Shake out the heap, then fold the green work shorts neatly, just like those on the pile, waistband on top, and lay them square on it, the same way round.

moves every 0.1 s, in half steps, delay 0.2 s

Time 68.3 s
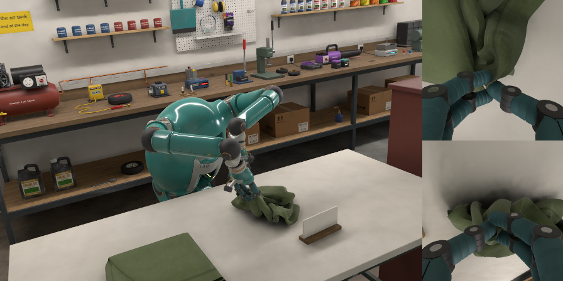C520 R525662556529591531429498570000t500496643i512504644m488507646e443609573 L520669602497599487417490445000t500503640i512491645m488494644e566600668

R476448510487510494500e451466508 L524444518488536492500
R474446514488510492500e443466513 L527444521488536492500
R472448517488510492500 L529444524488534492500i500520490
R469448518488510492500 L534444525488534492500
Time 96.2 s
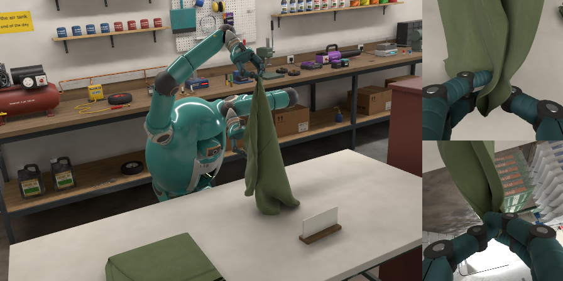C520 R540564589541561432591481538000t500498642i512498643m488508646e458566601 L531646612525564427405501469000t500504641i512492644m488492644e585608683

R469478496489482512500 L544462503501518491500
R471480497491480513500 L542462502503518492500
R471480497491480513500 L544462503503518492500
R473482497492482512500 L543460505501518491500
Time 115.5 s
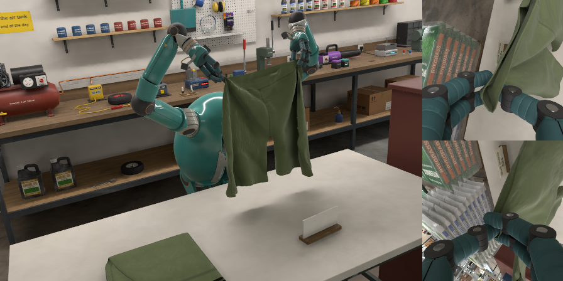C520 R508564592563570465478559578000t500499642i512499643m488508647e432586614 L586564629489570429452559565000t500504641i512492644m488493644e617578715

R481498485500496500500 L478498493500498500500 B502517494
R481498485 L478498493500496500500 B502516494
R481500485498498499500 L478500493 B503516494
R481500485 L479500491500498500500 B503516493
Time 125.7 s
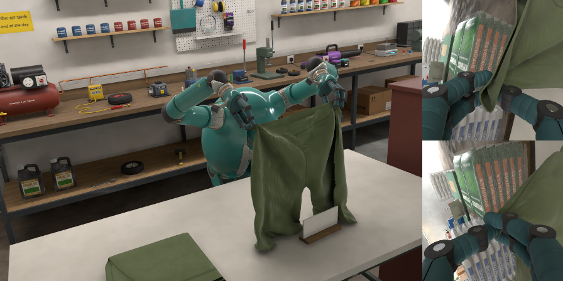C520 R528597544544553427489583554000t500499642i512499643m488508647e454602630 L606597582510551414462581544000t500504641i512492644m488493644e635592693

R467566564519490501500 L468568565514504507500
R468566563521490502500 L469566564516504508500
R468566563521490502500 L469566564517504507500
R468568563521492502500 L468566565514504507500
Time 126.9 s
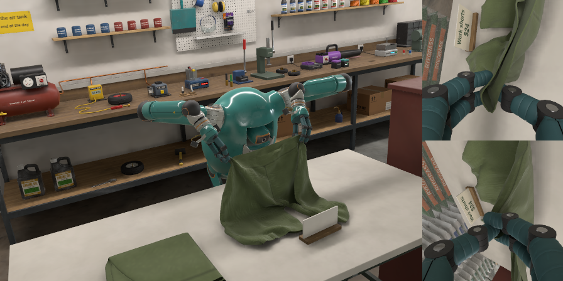C520 R507642588552578465476553581000t500499642i512499643m488508647e425605661 L585642625494575434455556569000t500504641i512492644m488493644e652602703

R468564565522494507500 L470562566515504510500
R468564563521496509500 L471564565515504510500
R469564561521496509500 L469564564515506510500
R472564560521494509500e492504523 L469562561515506510500e507526497
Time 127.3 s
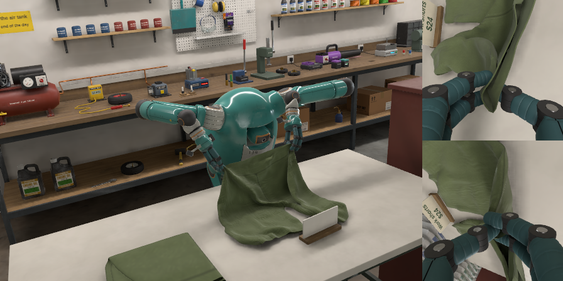C520 R500657602549585480470538587000t500499642i512499643m488507647e422605670 L578657640486581443453545576000t500504641i512492644m488493644e655609703

R471562558521494509500e493504517 L471560558515504510500e505526496
R473560552521496509500e497500512 L475560555515504510500e505532496
R475560548521496509500 L477558549515504510500
R479560546514496507500 L479560546514504507500
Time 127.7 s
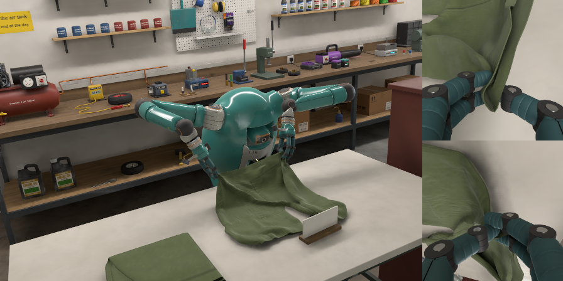C520 R494669614545589493466524591000t500499642i512499643m488507647e420606673 L572669651479585451453535581000t500504641i512492644m488493644e655613703

R479558542509498508500 L481558543513504506500
R481554535507498507500 L483552537511504505500
R486548532506498506500 L485546533511502505500
R489538524504498508500 L488538525509502504500
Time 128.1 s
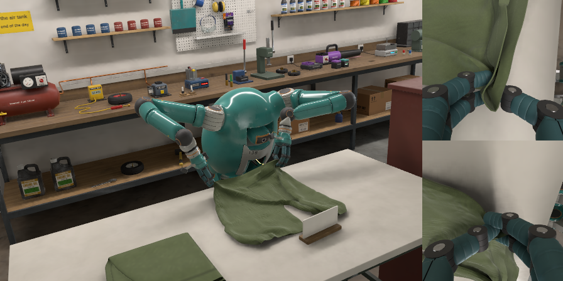C520 R490682624540592503463513592000t500499642i512499643m488507647e420604675 L568682661473588461453524585000t500504641i512492644m488493644e656622701

R491528521503500507500 L488530521507502500500
R492522516503500507500 L492522516506502499500
R494516513 L494516513506500499500
R498508506 L498508506504500501500
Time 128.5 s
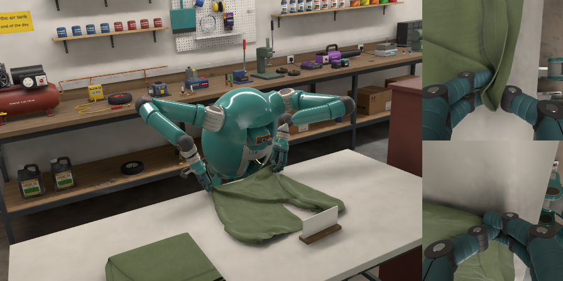C520 R487690630535594506461508592000t500499642i512499643m488507647e421603675 L565690667472590467454518587000t500504641i512493644m488493644e655629699

hold
R500500500502500501500 L500500500
hold
hold
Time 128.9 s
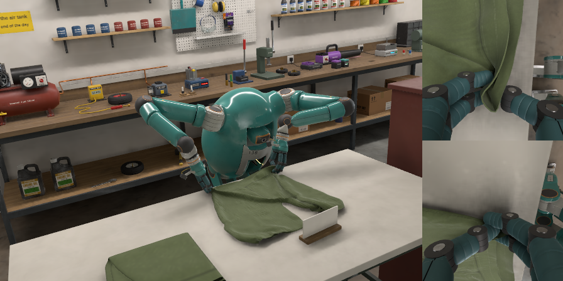C520 R487691631534594507461507592000t500499642i512499643m488507647e421603675 L565691668471591469454516588000t500504641i512492644m488493644e654630699

R500502500m500476487
Rt500513492i500493496m500483491
Rt500497500i500506501m500497497
Rt500486503i500515503m500506499
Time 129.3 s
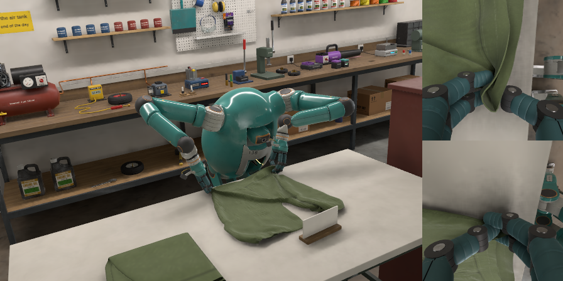C520 R487691631534594507461507592000t500499642i512499643m488507647e421603674 L565691668471591469454516588000t500504641i512492644m488493644e654630699

Rt500484504i500514503m500508500
Rt500483504i500512503m500508500
Rt500490503
Rt500498500i500504501m500502500
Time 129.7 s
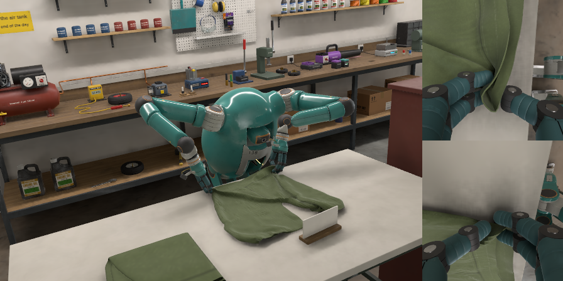C520 R487691631534594507461507592011t500485645i512512646m488514646e421603674 L565691668471591469454516588000t500504641i512492644m488493644e654630699

R500500500t500499500i500507501m500503500
Ri500508501m500502500
Rt500497500i500510501m500504500
Ri500509501
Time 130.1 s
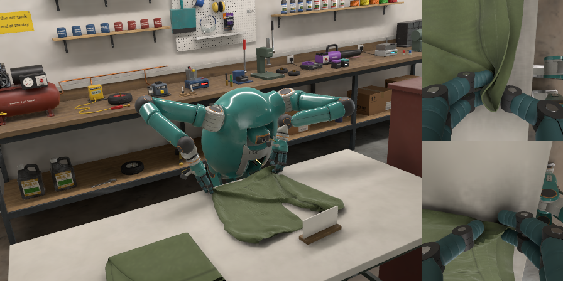C520 R487691630534594507461507592018t500481646i512516646m488517646e421603674 L565691668471591469454516588000t500504641i512492644m488493644e654630699

Ri500509501
hold
R500500500t500498500i500508501m500503500
R497486501i500507502
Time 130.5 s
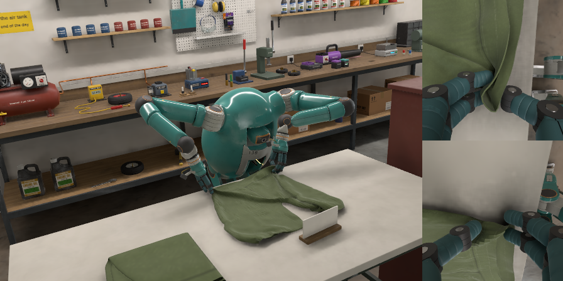C520 R487691630534594507461507592025t500479646i512522646m488520646e421603674 L565691668471591469454516588000t500504641i512492644m488493644e654630699

R493472500t500496500i500508501m500504500
R491466499t500497500i500500501
R492466497t500496500i500498499m500503500
R492466494
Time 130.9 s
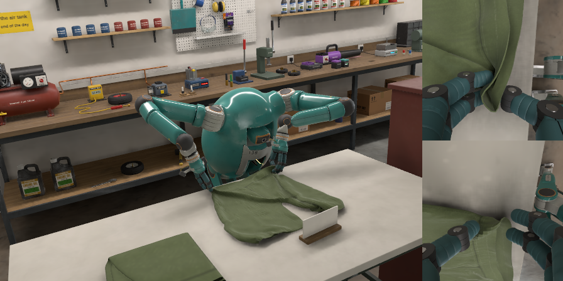C520 R486686630534594507461507592034t500475646i512529647m488524646e420602678 L565691668471591469454516588000t500504641i512492644m488493644e654630699

R491466492500502500500t500496500i500500499m500504500e494506513
R496466485500514500500
R500466478501526503500t500496500i500504500m500504500
R505466467502532504500i500503500
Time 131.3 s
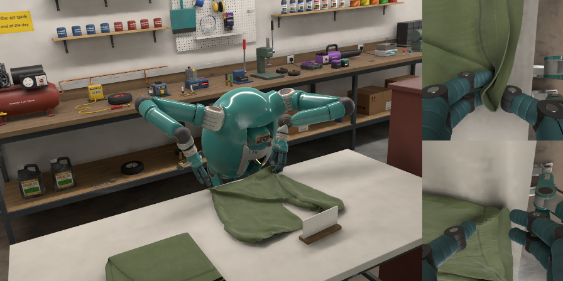C520 R484679628534594505465507594039t500471646i512527646m488527646e419603681 L565691668472591469454516587000t500504641i512492644m488493644e654630699

R511464455502532504500t500496500i500504500m500504500
R518464445503532502500
R522464438503532502500t500496500i500504500m500504500
R527466431502532504500
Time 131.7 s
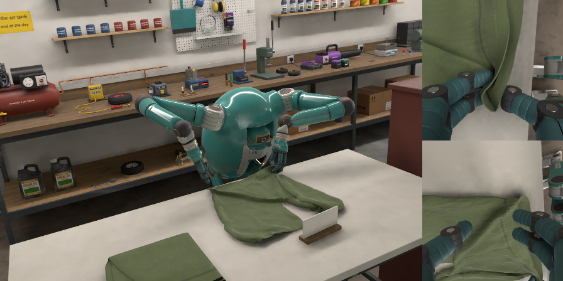C520 R486671619532595499489505599046t500467646i512531646m488531646e421602676 L565691668472591469454516587000t500504641i512492644m488493644e654630699

R528468425502532504500t500496500i500504500m500504500
R531472422501534503500
R530476424501534503500t500496500i500504500m500504500
R528482425502532504500
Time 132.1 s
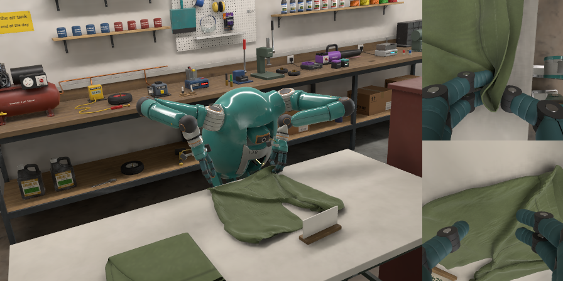C520 R492664602528596494514503599054t500464646i512535646m488535646e426602661 L565691668472591469454516587000t500504641i512492644m488493644e654630699

R529488428502532504500t500497500i500503500m500503500
R527492431501534503500
R526496433499534502500t500498500i500502500m500503500
R526498433500534500500i500502500m500502500
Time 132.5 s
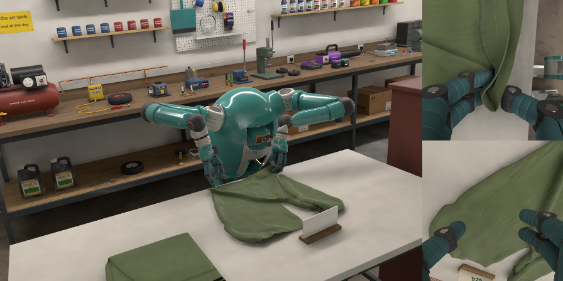C520 R498661586523597489538502593060t500460646i512538646m488538646e434605647 L565691668472591469454516587000t500504641i512492644m488493644e654630699

R527496431500534500500t500498500i500502500m500502500
R528496430499534502500t500499500
R531498429499534502500t500498500i500502500m500502500
R532498427500534500500t500499500e558512452
